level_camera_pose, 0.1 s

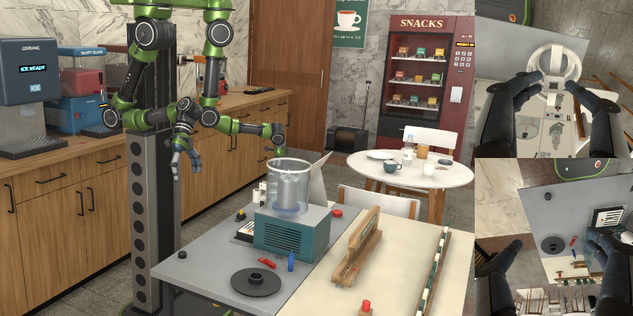R -169 531 1559, 16 98 -9, 52 -1 85, 100, tips 0 -59 145, 12 58 147, -12 58 146. L 233 729 2203, 0 100 0, 42 0 91, 35, tips 0 26 144, 12 -26 146, -12 -26 146. Base. Camera 1623, 1 29 96, 100 -3 0
R458633640516598491552499585100t500500500i500500500m500500500 L558682801500600500542500591035t500500500i500500500m500500500 B500500500

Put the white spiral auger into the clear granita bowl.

L558683801500600500542500591043t500504501i500496501m500497501
